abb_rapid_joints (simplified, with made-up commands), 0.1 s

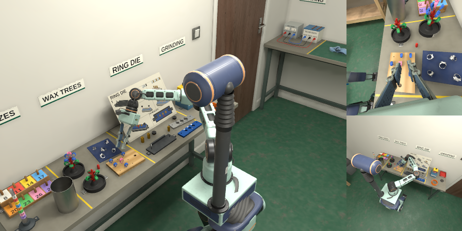R joints 45 83 94 88 128 -75 -62, 548 152 111, -13 58 -81, 97 22 1, 23. Torso joints 289. Base. Camera -562 857 1135, 59 -59 -55, -72 -69 -3
MoveAbsJ [44.7,83.3,93.7,88.0,128.1,-75.3,-62.3], v10, fine, tool0;
g_MoveTo 22.6;
Set_torso [289.4];
Set_base [0.0,0.0,0.0];

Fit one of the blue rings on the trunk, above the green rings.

MoveAbsJ [52.3,86.7,92.1,92.9,127.1,-66.7,-57.4], v400, fine, tool0;
Set_base [0.1,-0.2,0.0];
